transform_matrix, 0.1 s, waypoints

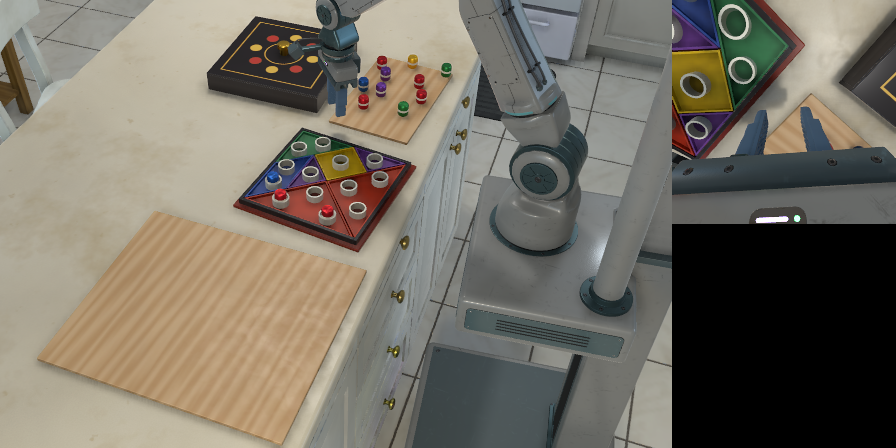R 496 -199 77, 1 1 -100, 57 -82 0, 37. Base. Camera 142 1175 1096, 18 -70 -69, -97 -25 0
matrix: 0.822 0.569 0.013 0.496 0.569 -0.822 0.008 -0.199 0.015 0.001 -1.000 0.077; gripper: 0.037
base: 0.000 0.000 0.000

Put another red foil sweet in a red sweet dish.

matrix: 0.823 0.568 0.010 0.463 0.568 -0.823 0.005 -0.290 0.012 0.002 -1.000 0.067
base: 0.000 0.000 -0.001
